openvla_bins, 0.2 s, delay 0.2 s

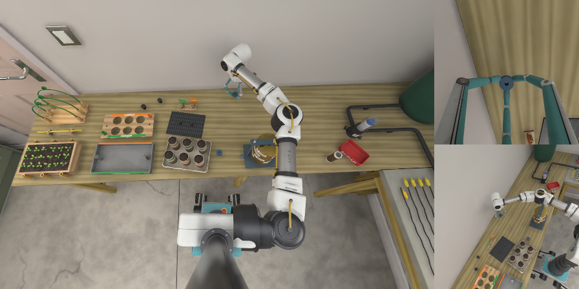R 108 -305 1086, 0 35 93, -60 75 -28, 28, tips 0 -20 198, 17 11 199, -17 10 199. Base. Camera 962, 0 -36 -93

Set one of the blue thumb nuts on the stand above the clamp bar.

133 150 95 128 119 105 19 128 128 128 128 128 128 128 128 128 128 128 128
